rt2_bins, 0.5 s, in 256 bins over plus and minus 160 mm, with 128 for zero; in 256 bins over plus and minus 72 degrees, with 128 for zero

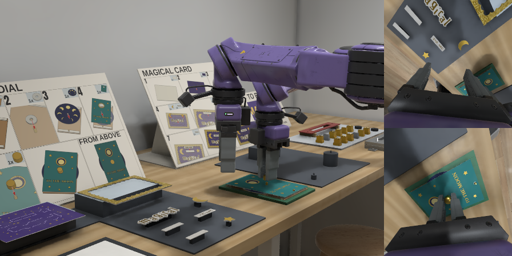R 464 174 37, 0 0 -100, -86 52 0, 17. L 489 374 113, 0 0 -100, 42 -91 0, 80. Camera 62 1436 411, 42 -88 -20, -90 -43 0

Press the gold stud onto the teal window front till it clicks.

0 129 128 118 128 128 128 255 128 128 128 128 128 128 38
